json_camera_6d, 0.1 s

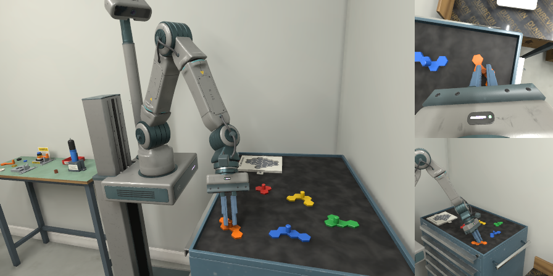R 59 216 637, 5 96 -28, -100 6 4, 11. Base. Camera 410, -7 -96 -27
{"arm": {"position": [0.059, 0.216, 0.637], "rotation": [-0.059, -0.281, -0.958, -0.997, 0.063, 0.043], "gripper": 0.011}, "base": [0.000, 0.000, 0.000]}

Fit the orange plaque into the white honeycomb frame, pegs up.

{"arm": {"position": [0.059, 0.212, 0.636], "rotation": [-0.059, -0.281, -0.958, -0.997, 0.063, 0.043], "gripper": 0.000}, "base": [0.000, 0.000, 0.000]}
